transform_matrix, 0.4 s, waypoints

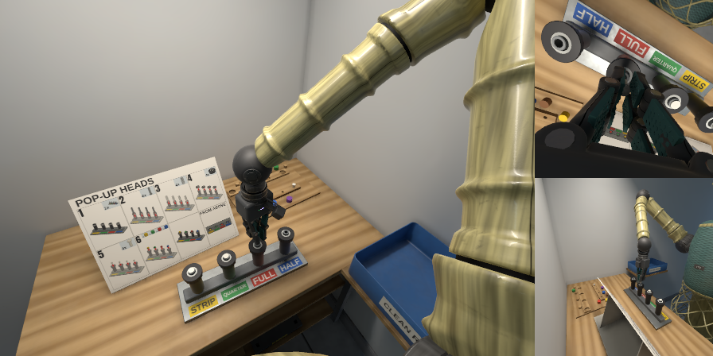R 523 -161 185, 0 0 -100, -28 96 0, 10. Base. Camera 129 -33 712, 72 -30 -63, -38 -93 0
matrix: -0.960 -0.279 -0.004 0.523 -0.279 0.960 -0.001 -0.161 0.004 0.000 -1.000 0.185; gripper: 0.010
base: 0.000 0.000 0.000

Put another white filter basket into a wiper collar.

matrix: -0.960 -0.279 -0.005 0.521 -0.279 0.960 -0.002 -0.162 0.005 0.000 -1.000 0.173; gripper: 0.000
